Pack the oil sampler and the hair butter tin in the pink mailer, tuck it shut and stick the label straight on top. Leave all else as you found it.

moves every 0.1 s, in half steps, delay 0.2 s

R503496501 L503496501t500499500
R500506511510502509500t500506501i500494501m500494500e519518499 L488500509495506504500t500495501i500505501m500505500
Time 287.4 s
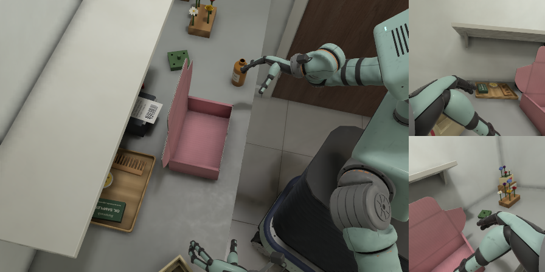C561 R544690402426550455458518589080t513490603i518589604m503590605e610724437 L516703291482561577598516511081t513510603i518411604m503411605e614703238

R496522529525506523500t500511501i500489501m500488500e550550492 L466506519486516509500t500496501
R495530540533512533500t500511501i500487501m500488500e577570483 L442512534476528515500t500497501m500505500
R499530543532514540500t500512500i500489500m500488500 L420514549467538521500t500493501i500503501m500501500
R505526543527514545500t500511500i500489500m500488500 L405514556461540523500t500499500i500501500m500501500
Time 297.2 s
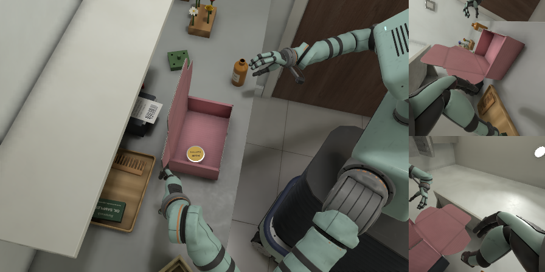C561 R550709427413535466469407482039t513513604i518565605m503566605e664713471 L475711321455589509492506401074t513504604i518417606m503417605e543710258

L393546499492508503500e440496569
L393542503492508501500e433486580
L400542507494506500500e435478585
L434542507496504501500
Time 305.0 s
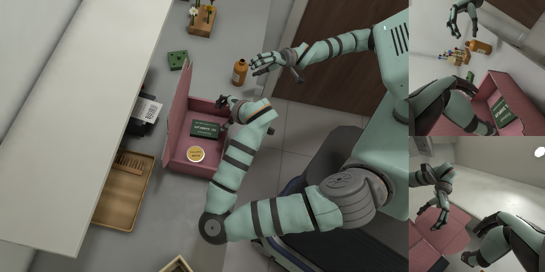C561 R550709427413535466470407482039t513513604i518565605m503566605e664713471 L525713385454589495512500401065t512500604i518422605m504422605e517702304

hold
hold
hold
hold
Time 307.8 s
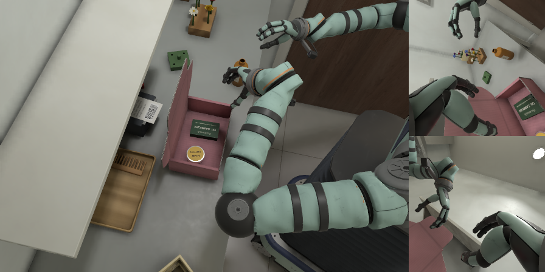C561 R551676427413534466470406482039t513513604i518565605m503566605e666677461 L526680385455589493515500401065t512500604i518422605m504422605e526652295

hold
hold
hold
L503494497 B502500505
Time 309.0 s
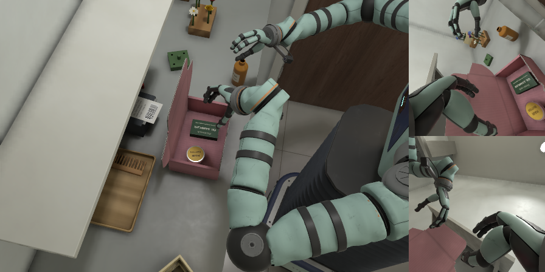C561 R524677407424535446475406475039t513513604i518565605m503566605e627677469 L511681360458589483539500408065t512500604i518422605m504422605e532653274

B515497552
R504496499 B512497540
B508498525
hold
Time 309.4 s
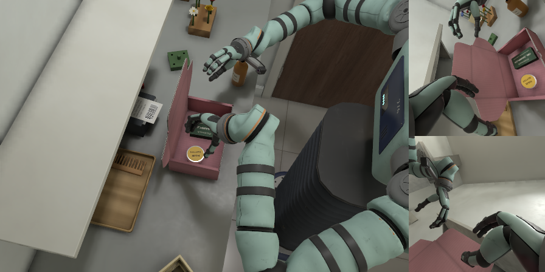C561 R509677391434535434479407471039t513513604i518565605m503566605e602677469 L504681343462589476553500415065t512500604i518422605m504422605e539653261

hold
hold
hold
hold
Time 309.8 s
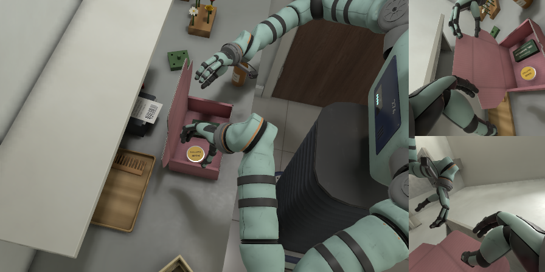C561 R508677389435535433480406471039t513513604i518565605m503566605e599677469 L504681341462589475555500416065t512500604i518422605m504422605e540652259

R497496499501500497500t500501500 L501500502502498499500t500499500i500501500m500501500
R487480498506504487500t500505500i500495500m500495500 L510512505511492494500t500494500i500507500m500506500
R474464499512508474500 L522528509520484491500t500488500i500512500m500512500
R466454500515514460500t500505500m500495500 L533544514529476485500t500488500i500513500m500512500
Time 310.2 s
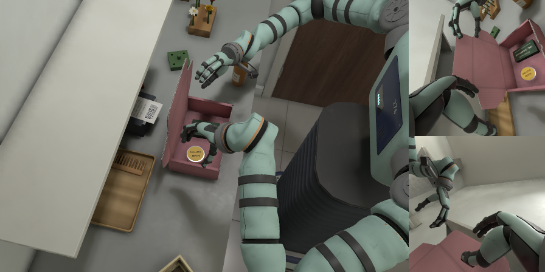C561 R506676389435539434475408470037t513514604i518564605m503565605e598676469 L505682342464591478557502418062t513498604i518424605m504424605e540654259

R461452499514522450500t500504500i500498500m500499500 L540556517534470481500t500489500i500512500m500512500
R466460495507530450500t501514497i500491498m500496499 L543564518535468481500t500489500i500511500m500511500
R473470497501538457500t500501500i500499500m500499500e465536451 L544566520537466480500t500491500i500505500m500505500
R483480500498548467500t501509498i500494499m500495499e468550437 L544566520539466479500t500497500i500504500m500504500
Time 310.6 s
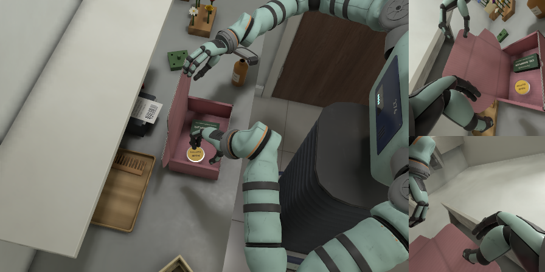C561 R499668390443562446446422467028t513520604i518560605m503560605e590672467 L512693345478597492572510431036t513486605i518438605m504437605e545666259

R491488499497556475500t499494501i500504501m500501500e472560423 L540562517540468481500t500497500
R497494497499562485500m500501501e472560412 L535556515540468481500t501494498i500505499m500504499
R501498496502564493500 L529550515540468481500t500498500i500501500m500501500
R502498495503562497500 L522544513537470484500t500494499i500504499m500502499
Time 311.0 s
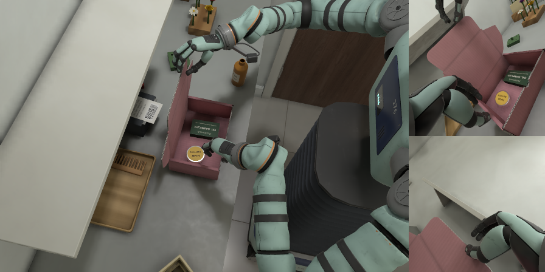C561 R495666390444575465421438494020t513524603i518557605m503558604e584683451 L521708350493598518589515456024t513479605i518443605m504443605e556683259

R502502495506556498500 L513540512534474488500t500502501i500498501m500499501
R501522496506538500500 L507538514524482491500m500499500
R499538496504520501500 L504536518513490495500
R498542501e513510500 L501534521506494498500t500501500i500499500
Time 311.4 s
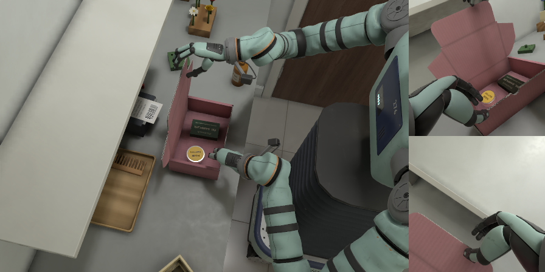C561 R495667390437577493424440526027t512520604i518559605m503559606e581691433 L525718354498590543597512480019t513476604i518445605m504444605e568694259

R499536503e513506512 L501530521
R501520502 L502516512
hold
R502498499
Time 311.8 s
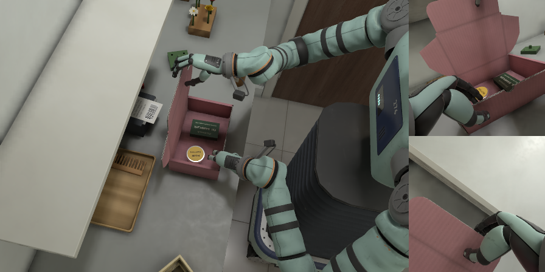C561 R494676390437577497426440529027t512520604i518559605m503559606e583693433 L525726358498589546598511484022t513478604i518443606m504443605e571697263

hold
R503498501501500502500t500502500i500498500m500496499 Lt500497500i500503500m500502500
R503498501503504514500t500504500i500496500m500494499 Lt500495500i500506500m500504500
R504498499505506526500i500496500 Lm500504500
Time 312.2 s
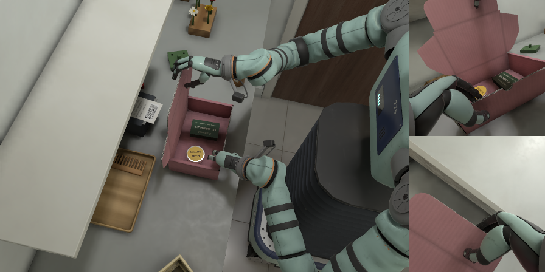C561 R494677390436577497426440529027t512520604i518559605m503559606e583693433 L525726358498589546598511484022t513478604i518443605m504443605e571697263

R508496497506504528500t500504500i500496500m500495500 Lt500496500i500506500m500504500
R512496498506500528500i500496500m500496500 Lt500496500i500506500m500504500
R519498499507498530500t500503500i500495500m500496500e520504527 Lt500496500i500506500m500504500
R525500497507496530500t500503500i500501500m500496500e521504528 Lt500496500i500507500m500505500
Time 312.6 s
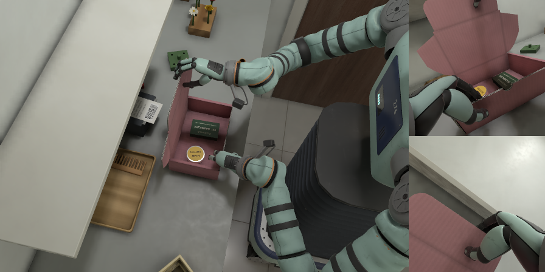C561 R495676390424565502438427529017t513524604i518555605m503553605e587695435 L525726358498589546598511484011t513473604i518450606m504448605e571697263

R525502497506494528500t500498500i500501500m500496500 Lt499496500i500502499m500505500
R523504498506494523500m500496500 Lt499496500m500505500
R520510501506494517500t501507498i500494498m500499499 Lt500495500m500505500
R518518502506492511500t502524492i499484495m500495497 Lt501493497i499507498m500502499
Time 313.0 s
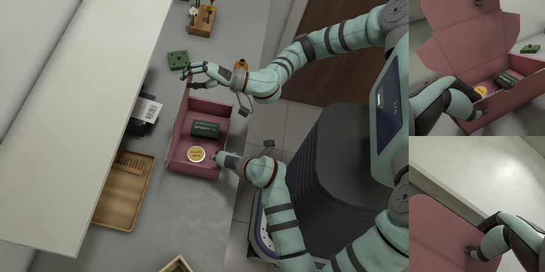C561 R499676389411546502456413522015t513523604i518555606m503548605e592697441 L525726358498589546598511484001t513468605i518454606m504454605e571697263

R517528500510492509500t504536482i499475489m501489494 Lt503478489i498518493m500507496
R515536501512492510500t504535479i498472486m501488493 Lt505466478i498527486m501512492
R513538502515492512500t503529482i499477488m501488493 L501498502t506464475i497528482m501514491
R511538500517494513500t502524486m500485492e508492521 Lt506464475i496529482
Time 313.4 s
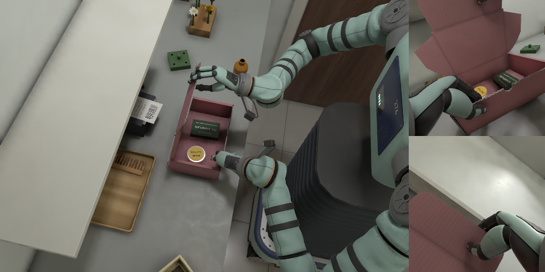C561 R503680388408539500461409514000t514536601i516547603m504546604e596697445 L525726358498589546598511484000t513465604i518456606m504455605e571697263

R505544502518496515500t501521487i499478489m501484491
R497550503518500515500t503523485i498478489m503487494
R491546503517502517500t503525483
R491542503514502520500t504528481i499481490m502486493
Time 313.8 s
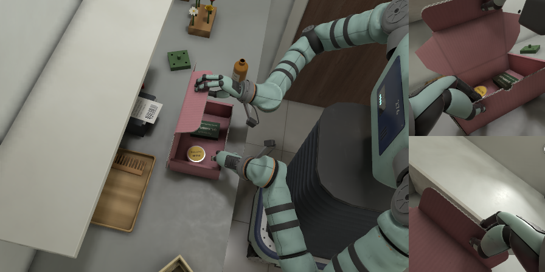C561 R506687388404527501473404500000t515538601i518547603m502548604e598696448 L525726358498588547598511484000t513465603i518456606m503455605e571697263

R491536503510502516500t503528481i498479488
R490532502508502505500
R490526502504502499500
hold
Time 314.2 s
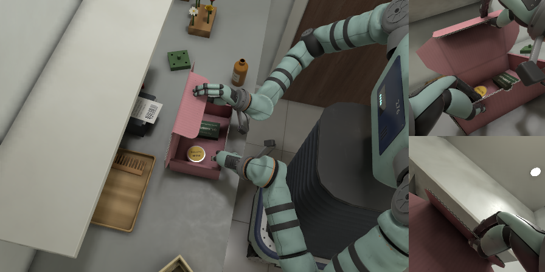C561 R505692389400509505491401490001t516538601i518551604m508553606e596697445 L525726358497589546598511484000t513465603i518456606m502455605e571697263

hold
hold
R497506499497498480500t501514492i498487495m497490496 Lt502480490i498516492m501507496
R504490499492498471500t500499500i500499500m500499500 Lt500499500i500501500m500501500
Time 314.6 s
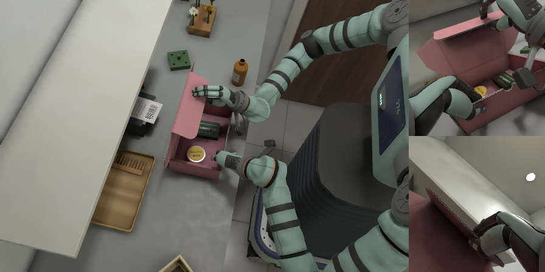C561 R504692389400507505493401490001t516539601i519551604m508553606e596697445 L525726358497589546598511484000t513465603i518456606m502455605e571697263

R504474499486498467500i500501500m501501500 Lt500501500i500499500m500499500
R504458501480498469500t501499500i501502500m501502500e503494514 Lt500501500i500498500m500498500
R504452501480500475500t500498500i501503500m501503500 Lt500500499i500498499m500497499
R500456500485502482500t500497500i500503500m501503500 Lt500501499i500497500m500497500
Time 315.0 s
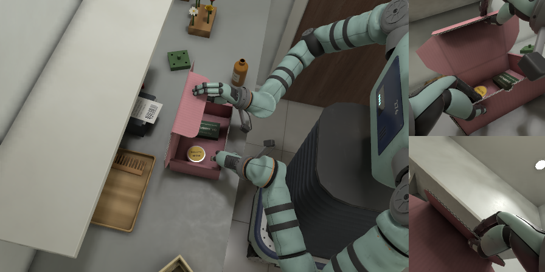C561 R505688388403525501475403499003t515537601i518552604m508554606e598697448 L525726358498589546598511484000t512468604i518455606m502455605e570697263

R497468499490502489500t499486502i500510500m500507499 L502496499t500508500i500490500m500492501
R502480499493502494500t498483503i500510501m499507499 L501490497t500516500i500486500m500487501
R521480499t498485503i499507501m497505499 L502476489i500486500m501487501
R540474498496502499500t498490502i499502501m497501500 L501460478502498499500m501491500
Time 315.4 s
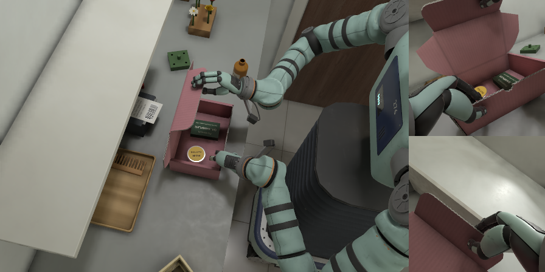C561 R505681388407537499463408510022t515526603i519560605m508562606e597697447 L525725358498589546598511484016t512475604i518446606m502446605e570697263

R546472520480500499500m497500500e533508514 L490446467510488498500t500503501e500482472
R541476547464498494500m498500500e546504528 L477438460519478499500e508484469
R519492576452500490500m498500500e553504529 L461438457525470499500e514492476
R495512596443502485500e553502528 L446440456530464500500e516500486
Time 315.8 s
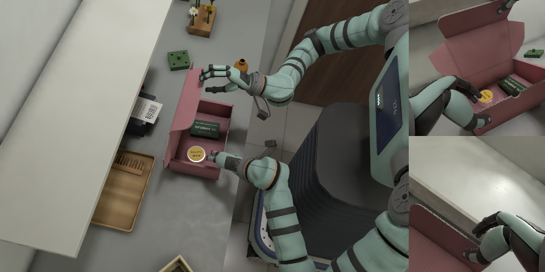C561 R514676393408539492460411523033t513517605i518562605m505563606e605698450 L522714351494585553599511494034t512484605i518437606m503437605e571694257

R481524601440504482500e542500523 L435444458532462501500e515506494
R478528596441508479500e532498518 L428446460533462503500e508510505
R475532584441508479500e519496512 L423450464534462505500e504514518
R474532574442506476500 L423454469532464507500
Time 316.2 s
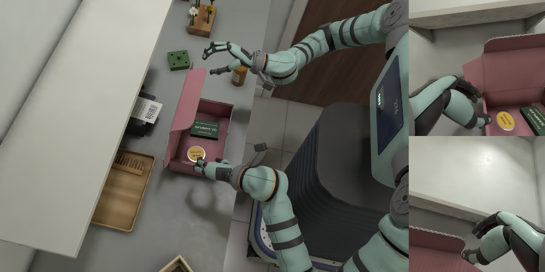C561 R511681413414544476451436559033t513516605i518562605m503563606e615698456 L507701343478570568597508524034t512484605i518437606m503437605e574694255

R475528558442506475500 L425462476532468507500
R478526540444506476500 L431470487530472506500
R480524514451504477500e481500494 L446482503524478508500
R482522492459502481500e474502488 L462494518520484508500
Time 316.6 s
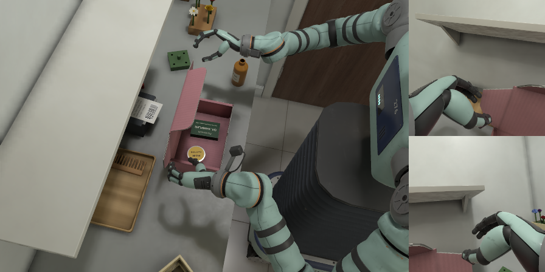C561 R506687425420545461446473579033t513516605i518562605m503563606e615697457 L492693338460553575589504545034t512484605i518437606m503437605e573698262

R483520472477502489500e476512475 L481506530
R486520461e477516466 L497516539
R487518458 L503516537
R489514466 L504512533501500502500
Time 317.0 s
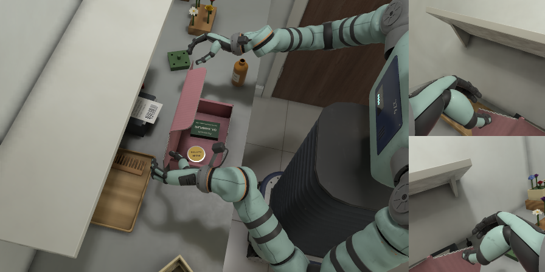C561 R501693422424542451446499584033t513516605i518562605m503563606e611699452 L484693343452543576585501553034t512484605i518437606m503437605e572702272

R495508481 L503508520
hold
R501496497
R502496499
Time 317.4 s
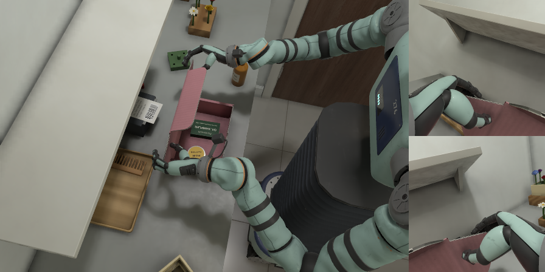C561 R499696416424543451446499584033t513516605i518562605m503563606e609701448 L484696348451543576585501553034t512484605i518437606m503437605e572704276

hold
hold
R500498500
L501498497e494494496
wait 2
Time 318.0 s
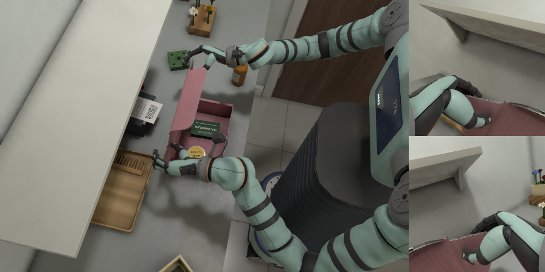C561 R499696416424543451446499584033t513516605i518562605m503563606e609701448 L484696348451543576585501553034t512484605i518437606m503437605e572703275

hold
R501498497500516500500t500507500i500494500m500494500 L503496501500484500500t500492500i499507500m500506500
R503498497500530500500t500512500i500488500m500488500 L503496501500468500500i499513500m500511500
R508496497500536500500t500509500i500490500m500490500e490528431 L506496500500464500500t500492500m500512500
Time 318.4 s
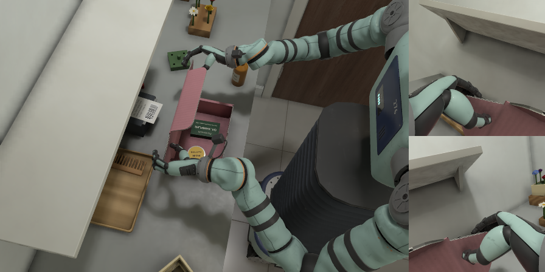C561 R499696416422543455450499586031t513518605i518561606m503562606e608703445 L484696348448543574582501557031t512482605i518439606m503438605e573704278

R511496496500538500500t501512497i499492498m500496498e491522429 L512496498500464500500t500494499i500507499m500506499
R518498496500538500500t503526489i499485493m501494496e496520425 L518498498500462500500t501491498i500506498
R523498494500536500500t505537479i499478489m501490494e499518428 L524498495500464500500t503476491i499515494m500505497
R523498494500528500500m500490495 L524498495500472500500t505465483i499521490m501509496
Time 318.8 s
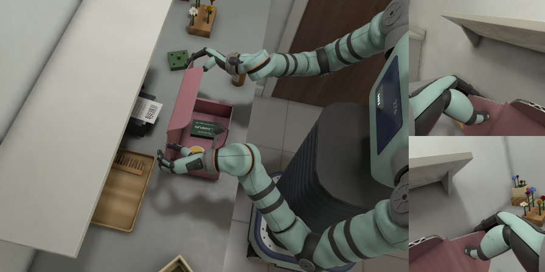C561 R501696416412543478475499597010t512528604i518549604m503552604e607708430 L486696347430543557563501577015t512477605i518449605m503448605e579709293

R519498495503518501500m500490495 L521498499501480502500t505467483
R522500490503510501500t507529483i500483492m500488496 L524500502t506470485i500512495m500507497e517504511
R524502483501504504500t507527485i501484493m501489496 L530500506499498504500t506474488i500510496
R523500475503496508500t506523488i500486494 L530500512501504508500t505479490i500509496
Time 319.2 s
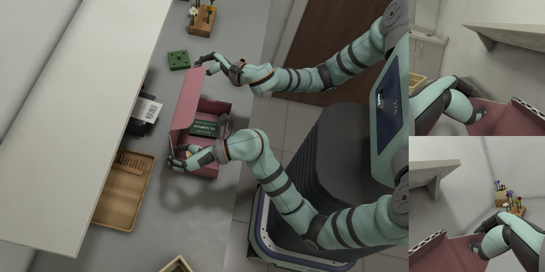C561 R505696414410542490489499599000t511536601i516545602m503550603e609711421 L491696347422542547552500586001t511468602i516457602m504452603e585711300

R521502471501492508500t505516492i500489495m500492496 L530502519501508508500t504486494i501508496m500504498
R516504469501490508500t504509497i499492497m499495498 L527502522501510508500t503495498i499506498m501503499
R512504468503488509500t502504498i497495498m499498499 L523504523502512510500t502499500i501504499m501501500
R510504469504488511500t501502500i499497499m500501501 L522506524502514512500t501500500i500503499
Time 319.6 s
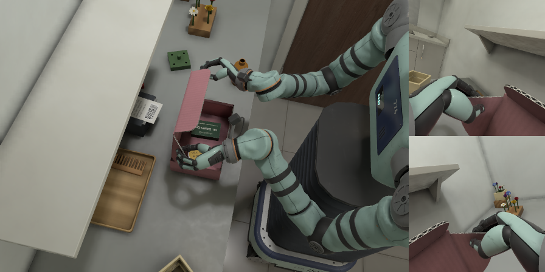C561 R509697408408537487484497599000t514537602i519547604m504548603e614712421 L497697350422538550555504583000t513465602i517454604m503452603e589712297

R508508469502488512500t499500500i500499500e509500520 L520506525502512512500t499501500i500503499
R509510473t499499500m500502501e507500512 L518508521501508508500t498501500i500503499m500497501
R511512477500494500500 L520510518501506502500m500498501
R515518482497494499500t498501499i500494498 L522518513503506497500t499496499i500510497m500501500e510502492
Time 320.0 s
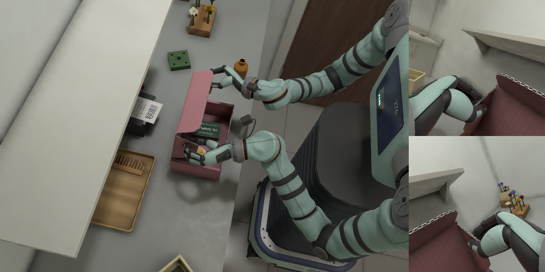C561 R512698402407531482478493597004t515534603i518551605m503549604e616712424 L501698355423531556560508579006t514468603i518449606m504451604e591713294

R522528485492492496500t499506498i499488495m500498499 L526528507506506493500t500491497i499518494m500504498e517504483
R526536490483488494500t500512495i499482493m500496498 L528536500512512487500t501486495i499517494
R528540494476484494500t501516493i499483494m500495498e547504513 L528540496520518484500i498517494
R527542499471480496500t501516493i499483494e559504510 L526544495526522484500
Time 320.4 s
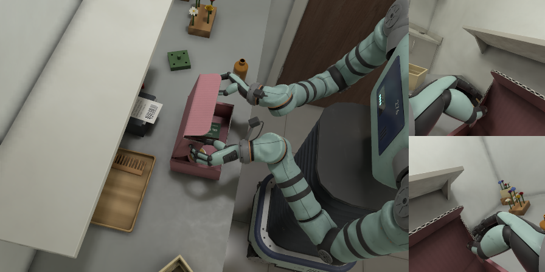C561 R517703400408531476474500597007t514533603i518554605m503551604e622713425 L507703354426531560563501577007t514467603i519446607m504450604e595714290

R523544500470476498500t501516493i498482494m501494498e562500511 L523544492527524486500t501488495i498519493m500506498e536498453
R519546499475474503500i498482493m501492497e554496519 L516544492523526492500t502486494i499520492m500509497e541496461
R515542499483476506500t502517492m501490496e542494521 L513542495516524498500t502484493i498521492m500511496e529494464
R509534497494482500500t503518491i500482493m500488495e523496517 L511534500506520498500t503482492e514496474
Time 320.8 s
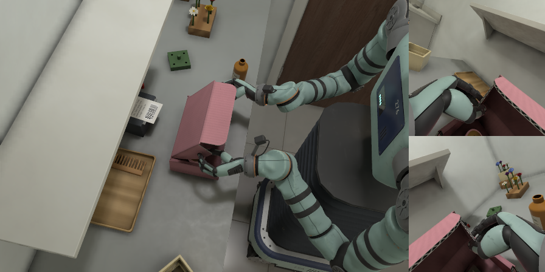C561 R522711400412526460463516591006t513535602i518553605m503554605e636713427 L512711352437526573572484568007t513467602i519447606m504447605e604713281

R505524496502486495500t504520491i500482493e507496514 L508524504496514495500t505481491i496521491m500512494e501498485
R504512499t506521490i499481493e504498511 L504512501i499520492e500498489
R503502501t506522489e505498507 L501502497t506481492m500512495e504498492
R503496503t507523488i497481492m500487495e505498502 L501494496504506499500e504498494
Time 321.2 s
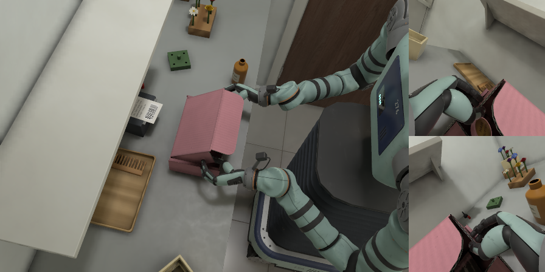C561 R525718401416524452455518588007t511534602i519552605m503554605e640713428 L514718351443525579577482561008t512468602i519448606m503448604e607713278

R505494502496496499500t507524487e507498502 L502490495t503479490i494520491e505498496
R505496502496496499500e502498506 Lt502481492i493516493m501508497
Rt507524488i501484493m501489495 L501494497t502485494i495512495m501506498
L501496497502504499500t503482493
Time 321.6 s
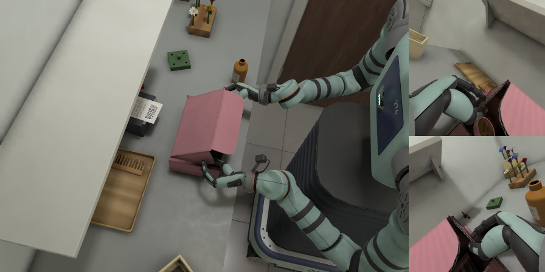C561 R525717402415523452455518588006t512533602i515550604m503553605e642713425 L514717350444524579577481561007t514470603i519451605m503449604e610713279

Lt503480492i498512495m500506498
Rt503519491i499489495m500492497 Lt502483494i499510496m500505498
R503494501t500507498i499496499m500498500 L499494498503504501500t501494499i500503499m500502500
R501492502496496501500t499500500i499501500m500501500 L499492498504502501500t500501500i501499500m500499500
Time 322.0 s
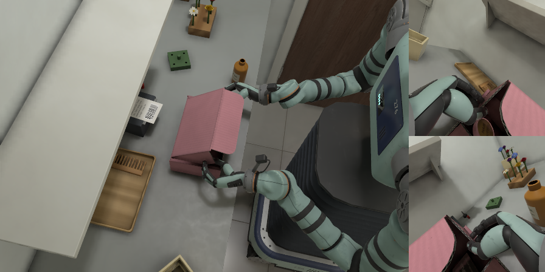C561 R525717402416524452455519587006t515532603i518550604m504552604e642713426 L514717349444524579577481561007t514471603i518452605m503450604e610713279

R501492502494498502500t499499500i500502500m500502500 L501492497504502501500t500501500i500498500
R501492502t500499499i500502500m500503500 L501492497504502501500t500501499i500498500m500497500
R501492502498500501500t500499499i500503500m500503500 L499492498503500501500t500501499i500497500m500497500
R503490503m500501500 L501492497t500501499i500497500
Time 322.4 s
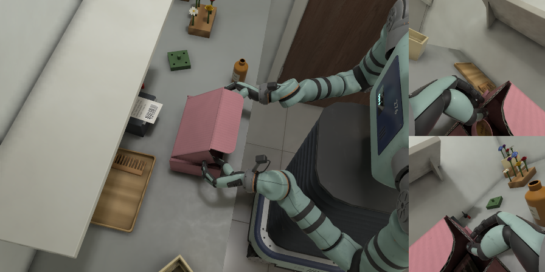C561 R525716402416522451455520587011t513529603i517552604m503554604e642713426 L514716349444522580577479560012t513474604i518450605m503449604e610713279

R521488511498500501500 L515490482t501501500
R540488522 L527486464
R546486528 L531486457
R543486529t501511498 L527488456t501489498e525486457
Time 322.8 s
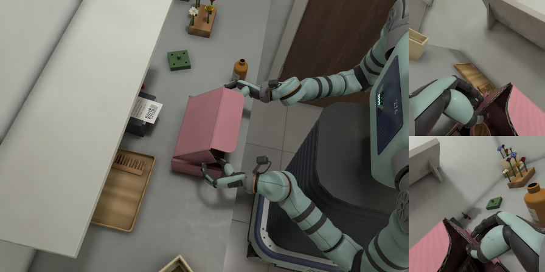C561 R529714404416521451455521587023t513519604i517554605m503555604e646712427 L516714346444521580577479560026t513485605i519447605m503447604e613713276

R528492524t501520496 L515492465t501480497e512488464
Rt502522496 Lt501476497i500499500e502492476
Lt499495500i500497500m500498501
Rt500505499 Lt499502501
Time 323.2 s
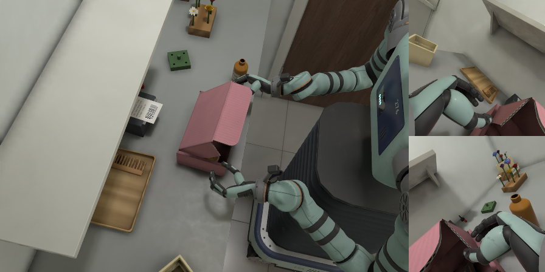C561 R535713408415521451455521587013t514529602i517554605m503555604e651711430 L520713340444521580577480560015t514474603i519447605m503447604e616711271

Rt499502500 Lt499505501i499497500m500498501
Rt499501500 Lt499504501m500498501
Rt499492502i500506501m500506501
Rt499485502i500510501m500511501
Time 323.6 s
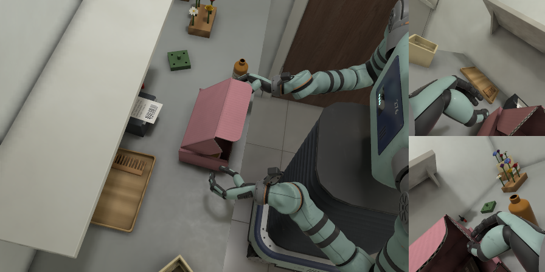C561 R535713408415521451455521587011t514531602i517554605m503555604e651710430 L520713340444521580577480560020t513477604i518444605m503444605e616711270

Rt499484502m500509501
hold
Ri500502500m500501500
hold
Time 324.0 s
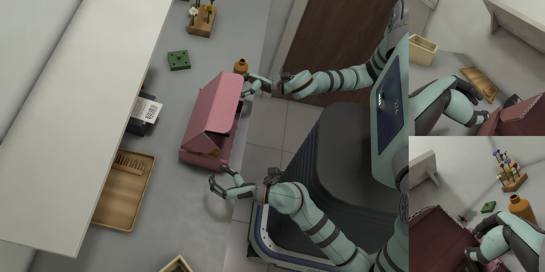C561 R534713408415521451455521587035t513516604i517564606m503565605e651710430 L520713340444521580577480560022t513478604i518443605m503443605e616711270

hold
hold
R510494498
R526490495e522494503
R536488493e530492502
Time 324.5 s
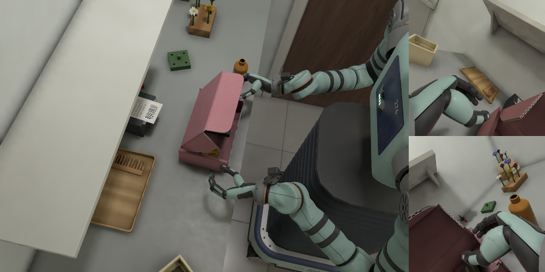C561 R535713408415521451455521587037t512514604i517564606m503565605e652710430 L520713340444521580577480560022t513478604i518443605m503443605e616711270

R537488491e533492496
R527490492
R512494498
hold
